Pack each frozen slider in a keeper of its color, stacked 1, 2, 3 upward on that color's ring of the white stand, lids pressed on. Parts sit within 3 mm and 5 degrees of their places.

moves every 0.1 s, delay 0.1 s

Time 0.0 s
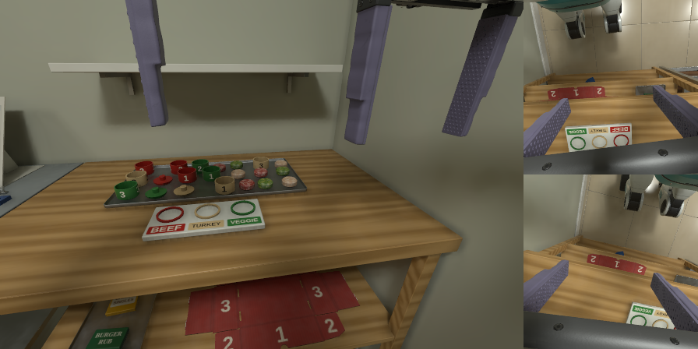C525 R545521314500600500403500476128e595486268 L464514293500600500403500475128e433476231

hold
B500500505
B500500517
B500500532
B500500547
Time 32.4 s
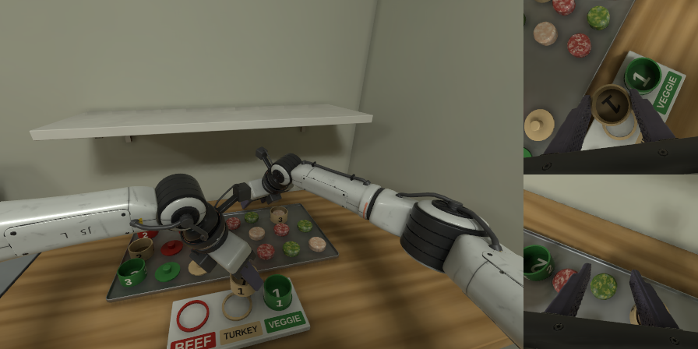C525 R493604412466572561587500549060e565557314 L494605336530590532573501432059e410539276

R498502500
hold
hold
R500506501 L496503495
R500512501 L491506491
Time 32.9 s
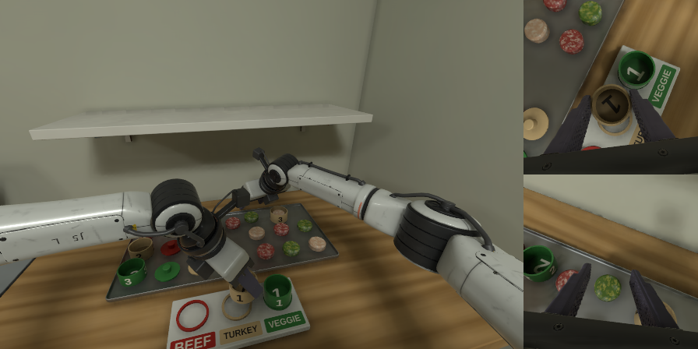C525 R492605412465572560587500550060e564557314 L494606335530590532572500431059e409539275

R499516500 L490507491
R500516500 L493507493
R500514500 L497506496
R500512500 L499506498
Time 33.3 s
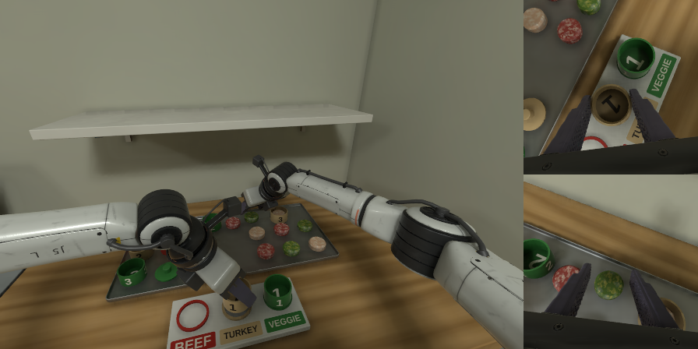C525 R492611412465572560587500550060e563560314 L491608332530590532572500431059e406540273

R500509500e499500500 L500506500
R500506500 L500506500
R500502500
hold
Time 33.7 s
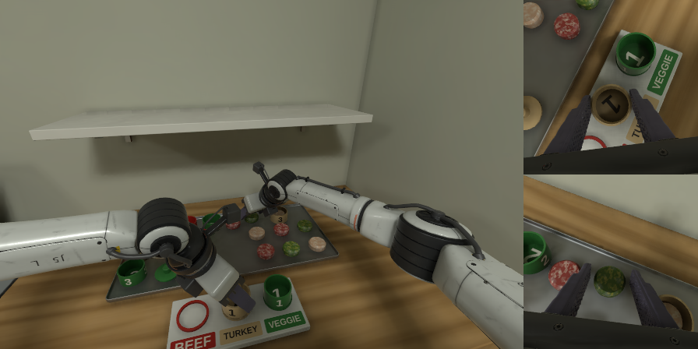C525 R492615412465572560587500550060e563561314 L491611331530590532572500431059e405541273

R500500500500500500484 L500501500500500500509
hold
hold
hold
hold
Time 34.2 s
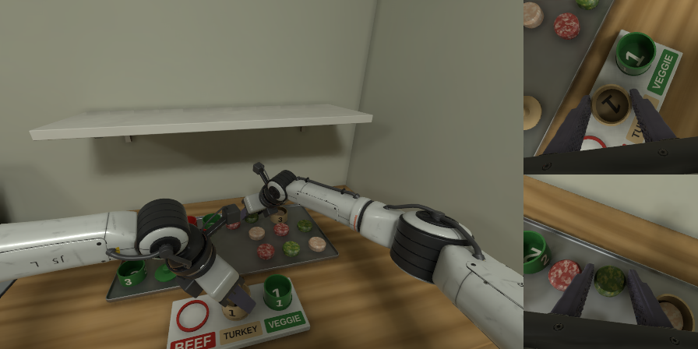C525 R492615412465572560587500550048e563561314 L491611331530590532572500431068e405541273

hold
R500499499 L500498500
R501490496 L500490500
R503481490500499500497 L500480501
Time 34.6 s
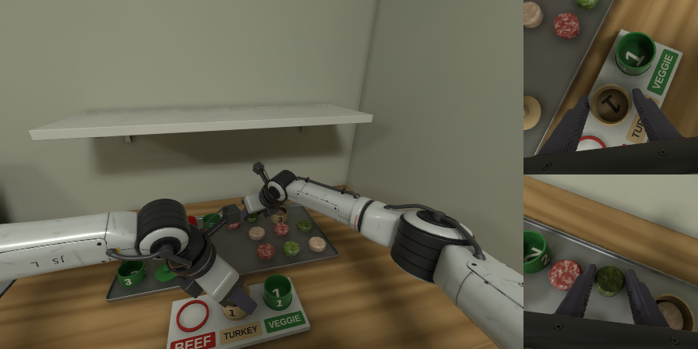C525 R492614412465572560587500549047e564560314 L491610331530590532572500431068e405540273

R506478476 L498470503500499500500
R508481463500499500500 L495467508501497500500
R509483455500498500500 L486477521502493498500
R510485451 L477490534503489497500
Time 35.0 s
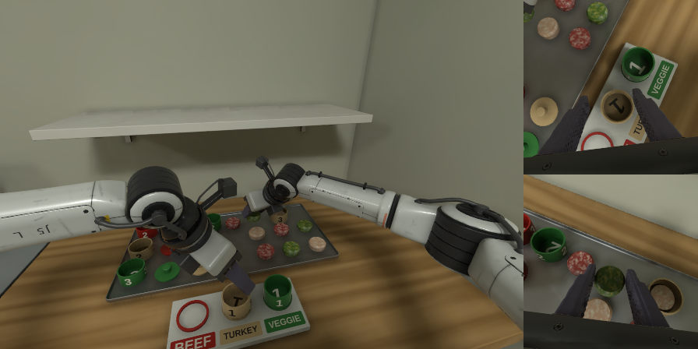C525 R495605397464571560586500551046e580557312 L488598336530589535576500435068e404536272

R510488449499497500500 L473499541504487497500
R511490447 L473503542504487497500
R512492447499498500500 L473506542504487498500
R511493447499497499500 L473507541505487498500
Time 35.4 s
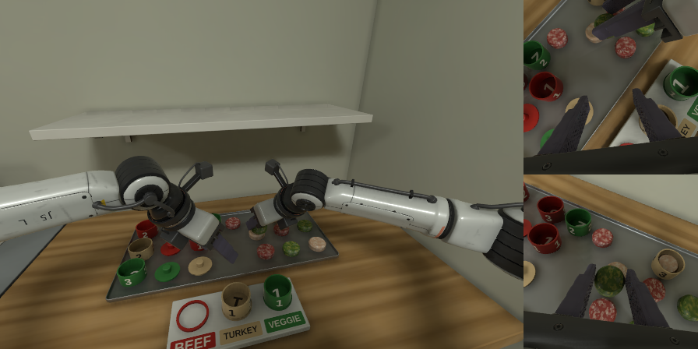C525 R501600375462571559584500554046e596555307 L476598354526586545587500451068e404539272

R510495447499497499500 L473508541506487498500e505504504
R510497447499498500500e523495487 L473509541505487498500e507506505
R511499449499498500500 L474508540505487499500
R510501452499498500500 L476510536505488499500
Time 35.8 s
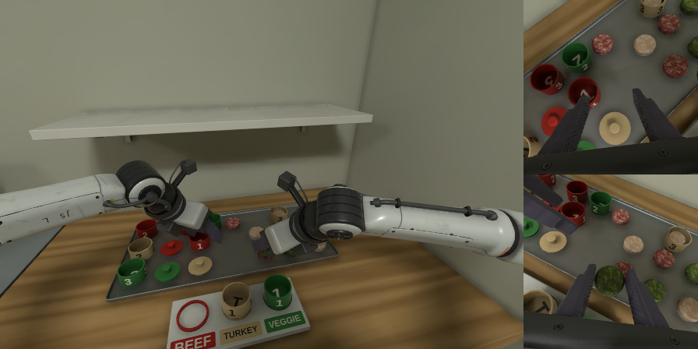C525 R505598352461571558583500556046e606554301 L464602372518582555595500469068e407542275

R508503461499498500500 L481509529504490499500
R506504471 L486506522503493499500
R503504484 L493503512502496500500
hold
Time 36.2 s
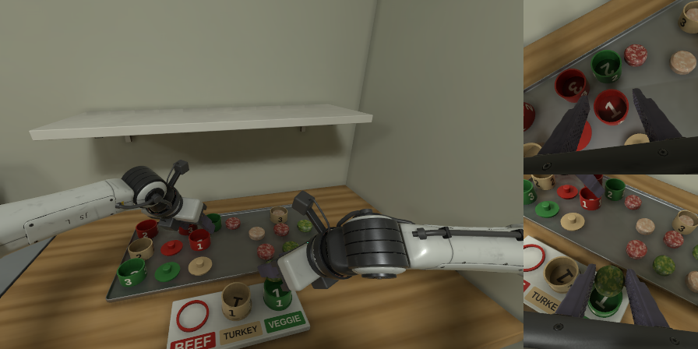C525 R508599339460571557582500558046e610555298 L458605381513579560598500479068e411545277

L500500500
hold
R500500499
R502501497500499500500 L500504500
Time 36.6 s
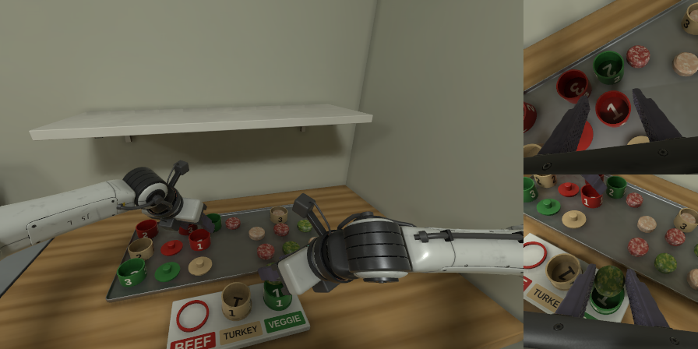C525 R508599339460572557582500558046e610555298 L458605381512579560598500480068e411545277

R504503494 L501510501
R505506494 L501513501
R503508496 L500513500
R501509498 L499512500
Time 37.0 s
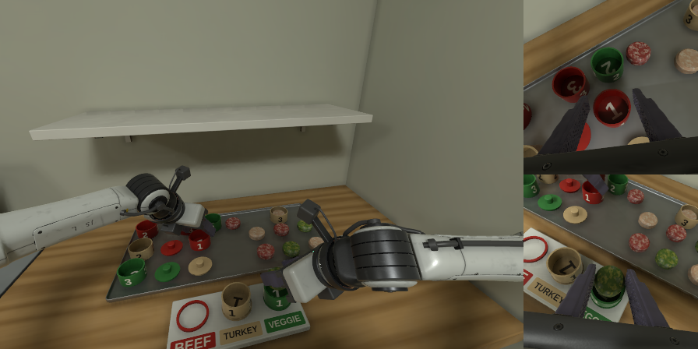C525 R510602337459572556581500559046e612555296 L458610382513579560598500480068e411548277

R500509499 L500510500
R500509500 L500507500
R500507500 L500505500
R500504500 L500503500
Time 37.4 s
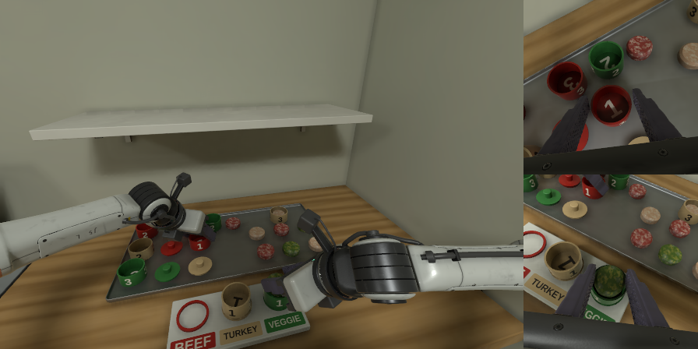C525 R510605336459572556581500558046e612557296 L458613382512579560598500480068e411549277

hold
hold
R500500500500500500511 L500500500500500500489
hold
hold
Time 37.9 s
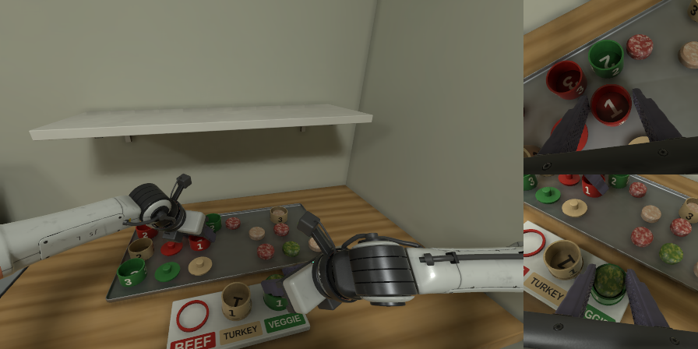C525 R510606336459572556581500558057e612557296 L458614382512579560598500480068e411550277

hold
hold
hold
R500499500 L500498499
R500494501 L500491497
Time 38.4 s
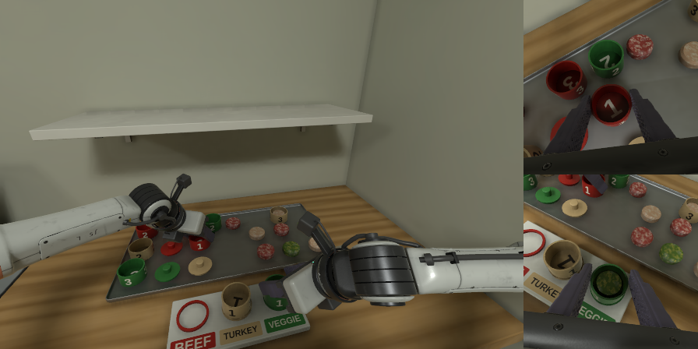C525 R510606336459572556581500558057e612557296 L458614382512579560598500480059e411550277

R500489505499501499500 L501482493501501500500
R498490513497501498500 L504479482
R496493521495501497503 L507480470500502500500
R495496527494502496500 L508484462499503500500
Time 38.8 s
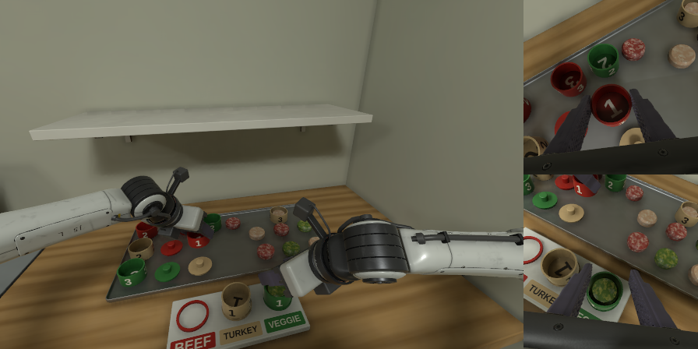C525 R509602342462575554582500557057e609555298 L460605374514578561598500478059e405544273

R495498530494502495500 L509487457499503500500e477485483
R495501530494502495500 L510491455499503500500e479487483
R495502530494502496500 L510494454500503500500e481489483
R496504531494502496500 L510498454499503500500
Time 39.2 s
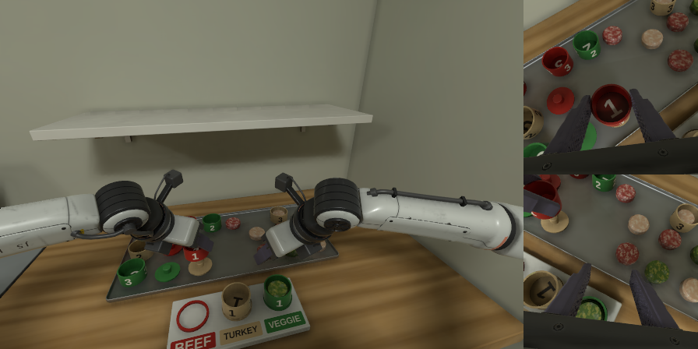C525 R507602355469583547584500555060e600552305 L464600355516578560596501474059e396539266

R496504530494502496500 L510501454499503500500
R495506529495502496500e477494511 L510505456499503500500
R496507527495502497500 L509509459499503500500
R497506522496501497500 L507511468499502500500
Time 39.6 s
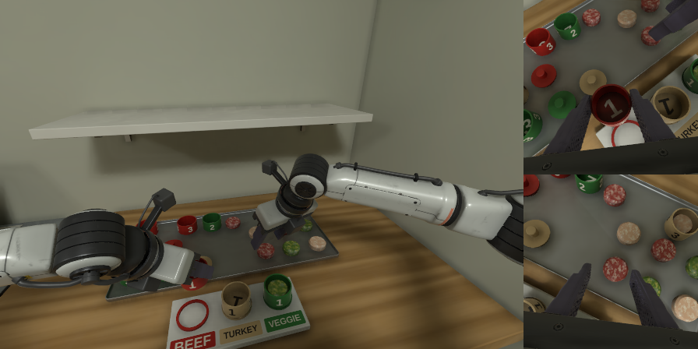C525 R505604368475588540585500553060e590550310 L468602335518579559595501469059e390538260

R498505515497501498500 L506511477
R499503508 L503507488500501500500
L501503496
L500500500499501500500
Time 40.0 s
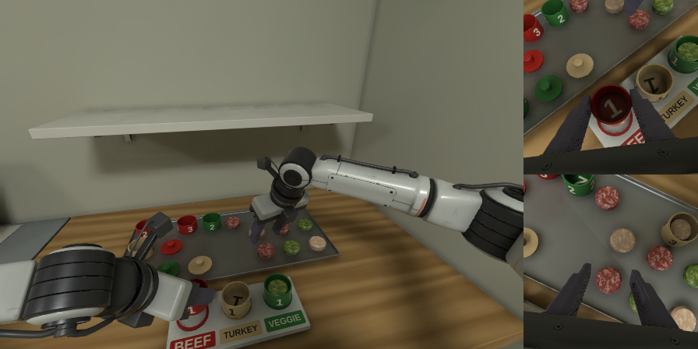C525 R504605372477590537585500552060e585550311 L469605329519578559595501468059e388540259

L500500500
hold
R500501500
R500506500 L499503497
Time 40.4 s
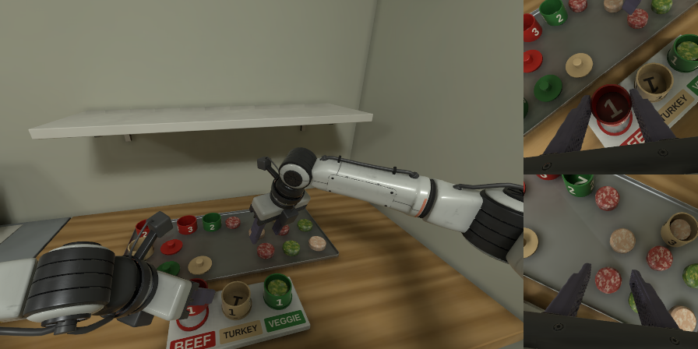C525 R504605372477590538585500552060e586550311 L469605329520579558595500468059e388540259

R499512500 L498506494
R499515500 L497507493
R500515500 L498506495e498499498
R501513500 L499506497
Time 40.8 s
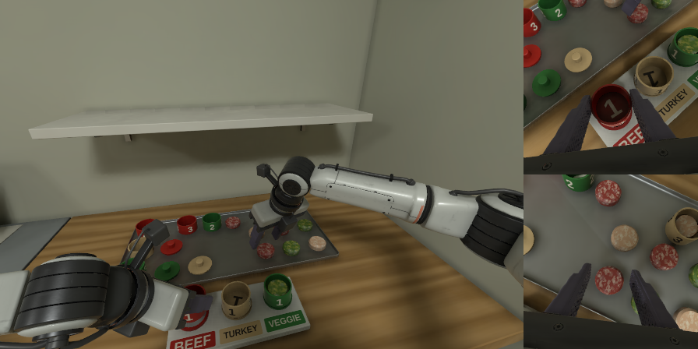C525 R504611372477590537585500552060e586553311 L468608327520579558595500468059e387541258

R500512500 L500506499
R500509501 L500507500
R500506500 L500506500
hold
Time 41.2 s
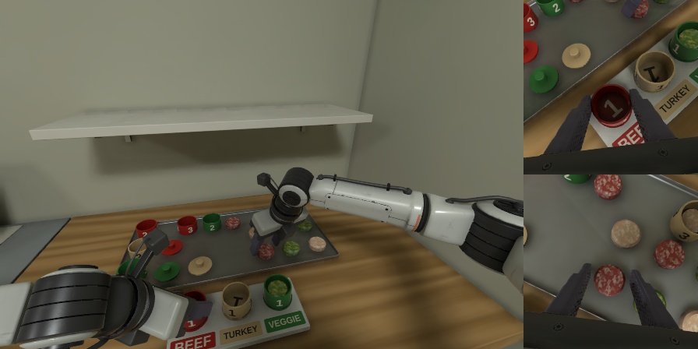C525 R504616372477590538585500552060e586555311 L468611326520579558595500468059e387543258

hold
R500500500500500500484 L500500500500500500509
hold
hold
hold
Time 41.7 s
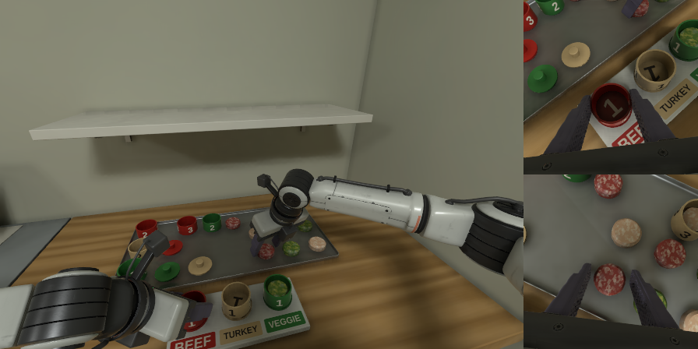C525 R504616372477590538585500552060e586555311 L468611326520579558595500468067e387543258

hold
hold
R499498500 L500498500
R499493499500500500495 L500489500
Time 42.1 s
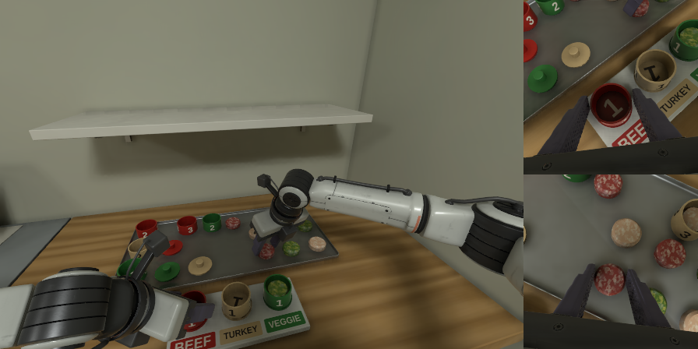C525 R504616372477590537585500552048e585555311 L468611326520579558595500468068e387543258

R497486497500499500500 L500478501
R492483492500498500500 L498468503501499500500
R486482486500496500500 L493465508501498500500
R481484481500495500500 L482473521502497499500e496488492
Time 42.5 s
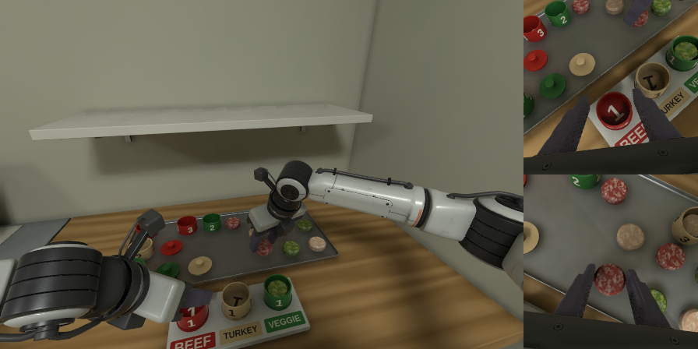C525 R500609368476590537584500555048e584552311 L467598328519578559595500469068e386537256

R478486478500494500500 L472485534503495499500e494495492
R476488477500493500500 L467496540503494499500e496503496
R477489477500493500500 L467501540503493499500e498506499
R477491477499493500500 L466503540504493499500e499509501
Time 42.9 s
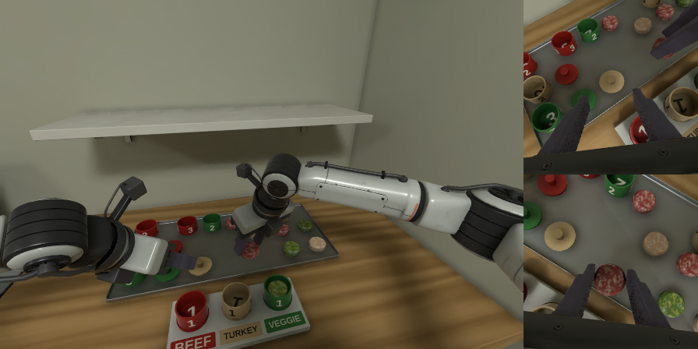C525 R491604358472590535578500563048e581550312 L454595344515576564597500477068e385537255

R476492476499493500500 L466504540505494499500e501509503
R475492476500493500500 L466507540504494499500e503507505
R476493476500494500500 L467508540504494500500
R476494476500493500500 L468508540504494500500
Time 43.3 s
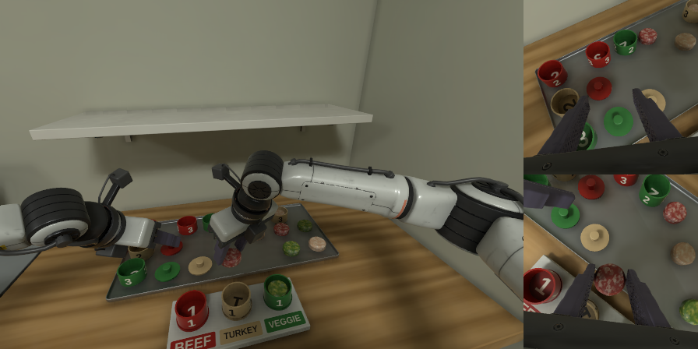C525 R481600349470590532572500569048e576548313 L440597360511572568599500485068e385539256

R476496475500493500500 L468508540504493500500
R476498475500493500500 L467508540505493500500
R476499476500493500500 L468509539505494500500
R476500477500493500500 L469510538504494500500
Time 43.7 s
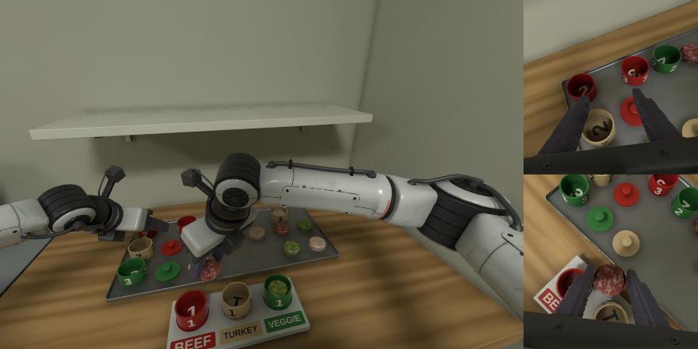C525 R469599337466590528563499577048e567547314 L424601379503568573600500496068e390546262

R478501478499494501500 L472509536504494500500e518509517
R482502482499495501500 L477507529503495500500
R487503487500496500500 L483505521503497500500
R493502493 L491502512502498500500
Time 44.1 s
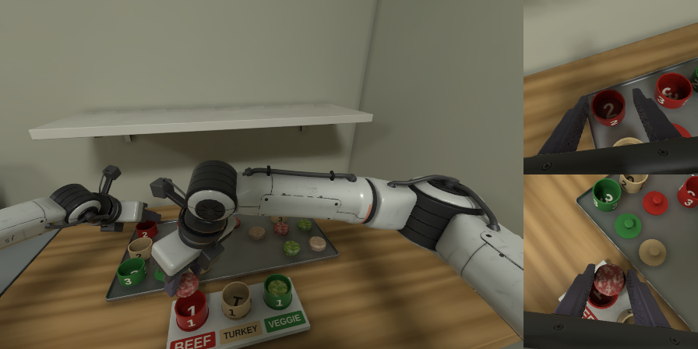C525 R462599330464590525557500582048e561548315 L414604391498565576600500503068e396548267

hold
hold
hold
hold
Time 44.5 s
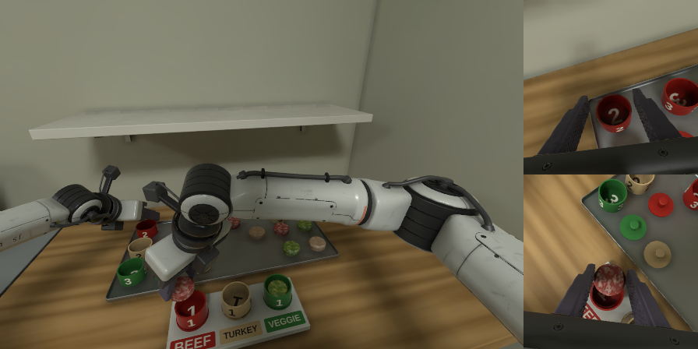C525 R461600329464590525557500582048e560548315 L413604393497564577600500504068e398550269

hold
R506502496 L501505501
R512504492 L501510502
R512506492 L501513501
R508508494 L500512500
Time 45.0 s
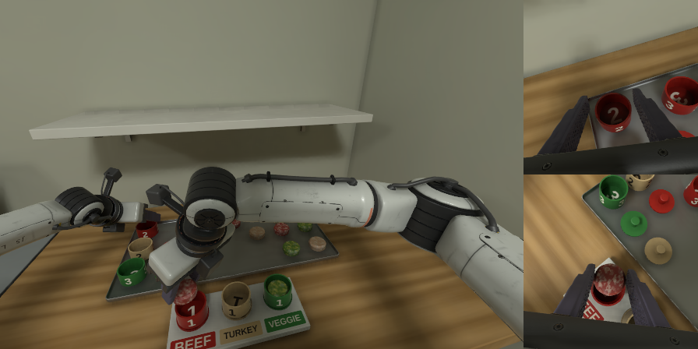C525 R464601327464590525557500582048e564549315 L413607393497564577600500504068e399552269

R504509497e505500501 L499512500
R501509499 L500511500
R500508500 L500508500
R500507500 L500505500
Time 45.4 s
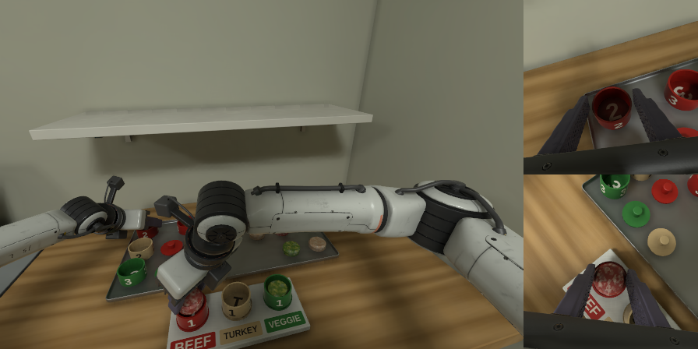C525 R466605325464590525557500582048e565550315 L413612393497564577600500504068e399554270

R500504500 L500502500
R500501500
hold
R500500500500500500510 L500500500500500500489
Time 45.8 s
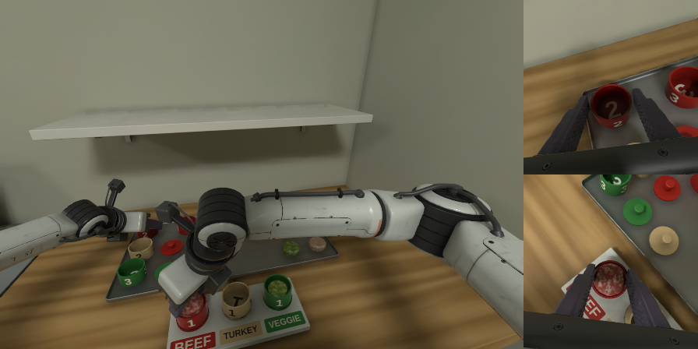C525 R466606325464590525557500582048e565550315 L413613393497564577600500504068e399554270

R500500500500500500509
hold
hold
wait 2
R500499501 L500498500
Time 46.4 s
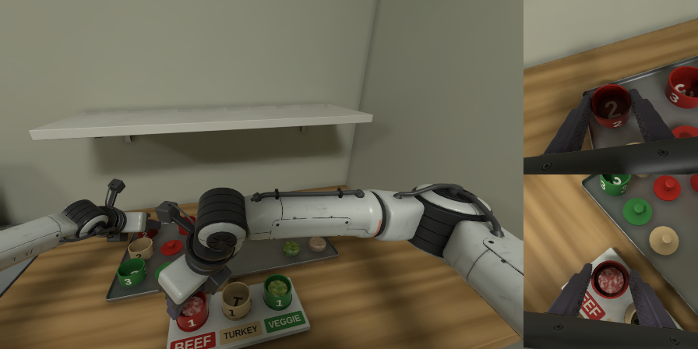C525 R466606325464590525557500582057e565550315 L413613393497564577600500504059e399554270

R503492504500501500500 L501489499
R507484510500502500500 L504478496500501500500
R516485521501505501500 L511471487500502500500
R523491532501507501503 L519470478500504500500
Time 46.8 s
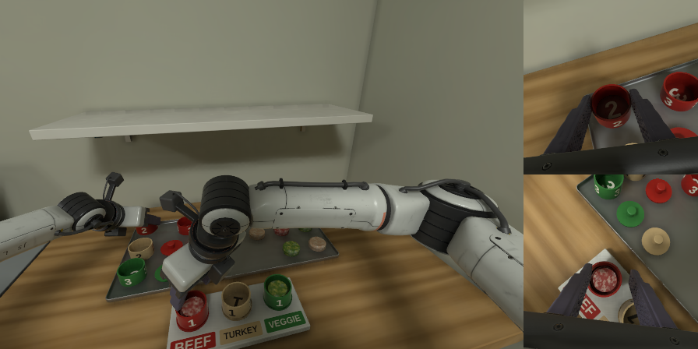C525 R468602329464590526559500581057e566549315 L415607392498564577600500503059e398552269

R528495539501508501500 L527475469500505500500
R530497542501509502500 L532481463500506500500e480484480
R531500543502510502500 L535486460500507500500
R532501543502510501500 L537491459499507500500
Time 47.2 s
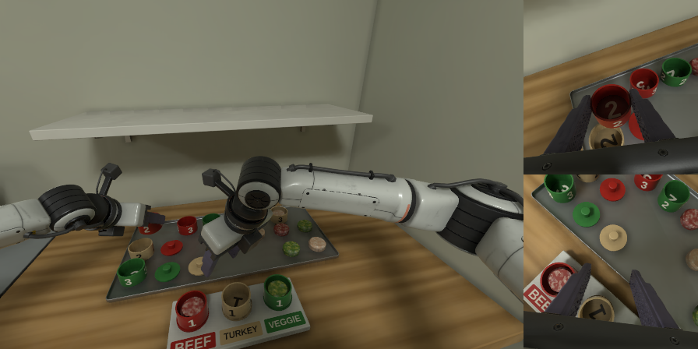C525 R482600348466588533570500571060e578549313 L428596376505564577600500494059e388544259

R532502543502510501500 L537495458499507500500
R531502543501510501500 L537497458499507500500e490496487
R531503543501510501500 L537499458499507499500e492496489
R532504543502510501500 L537501458499507499500e493499491
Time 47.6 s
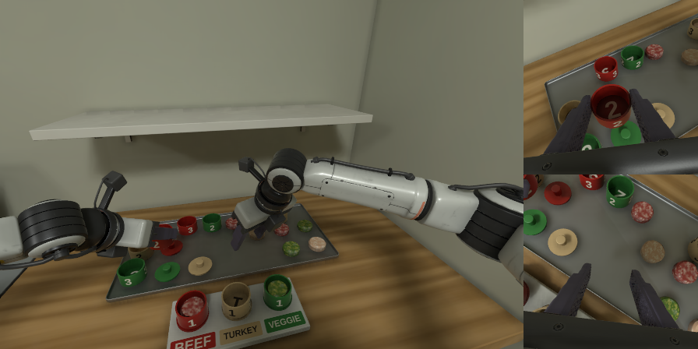C525 R496601367470587539580501560060e584550311 L444594357512564576599500484059e383542253

R532505543503510501500 L537502457500507500500e497501495
R531506542502510501500 L537504458500507500500e498500497
R530506541502509501500 L535505460499507500500
R528505538502508500500 L532505463499506500500
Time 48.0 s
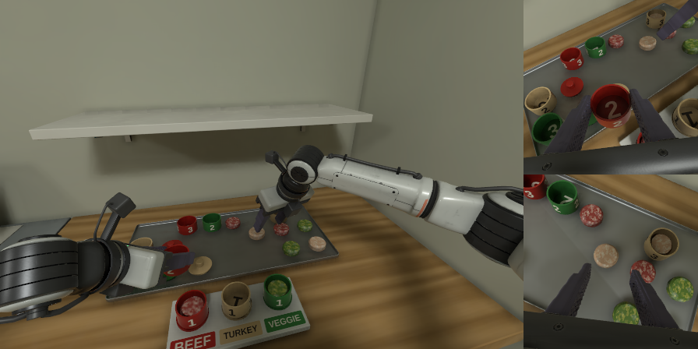C525 R509603386475586545588501548060e587552311 L460595339520564574596501474059e382542252

R523505531502507500500 L527506469500505500500
R516504523502506500500 L520505478500504499500
R509502512 L511503488
L504501496499501500500
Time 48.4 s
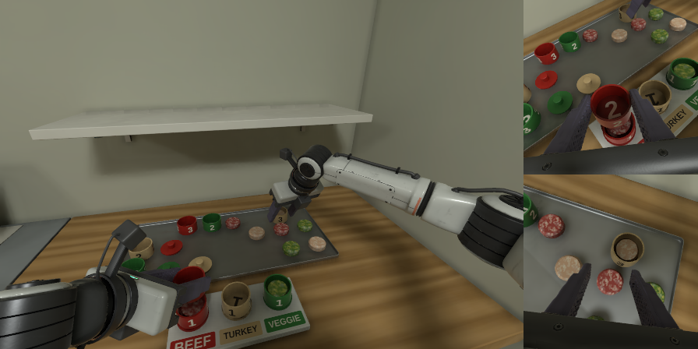C525 R517605396479585548591500541060e585553311 L469597329524564573595500469059e383545253

hold
R500500500
R500501500 L499501500
R499506500 L498503497
